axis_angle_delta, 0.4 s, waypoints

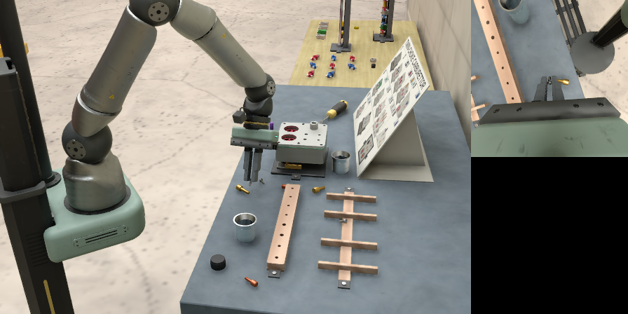R 395 -156 51, -31 -32 -90, -61 79 -7, 9. Base. Camera -150 -1234 746, 37 80 -47, 90 -44 -4

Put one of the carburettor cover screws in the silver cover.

position: 5.3 3.1 3.3; rotation: 0.55 -0.82 -0.13 28.0; gripper: 0.0
base: 0.0 0.0 0.0
